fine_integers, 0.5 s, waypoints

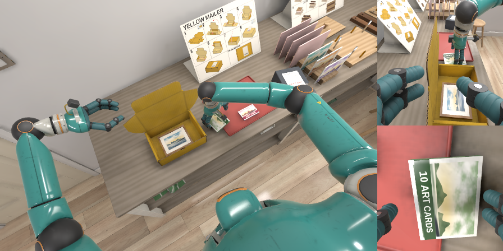R 526 -193 843, 3 -21 -98, -15 97 -22, 97, tips 0 -58 145, 12 57 147, -12 57 147. L 596 170 1099, 2 -91 -42, -100 -1 -2, 36, tips 0 27 146, 12 -26 147, -12 -26 147. Base. Camera 158 70 1609, 45 -15 -88, -48 -87 -11
52585,-19340,84266,-2312,30998,-3384,9719,0,-5764,14528,1152,5661,14675,-1151,5669,14693,59591,16952,109942,15281,-15304,9953,3609,0,2738,14557,1152,-2594,14658,-1151,-2567,14652,0,0,0

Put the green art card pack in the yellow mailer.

52632,-19337,82535,-2280,30984,-3384,10027,0,-5890,14518,1151,5819,14659,-1151,5827,14677,59672,16970,110021,15263,-15294,9976,3711,0,2750,14583,1152,-2622,14661,-1152,-2591,14653,-1,-9,0
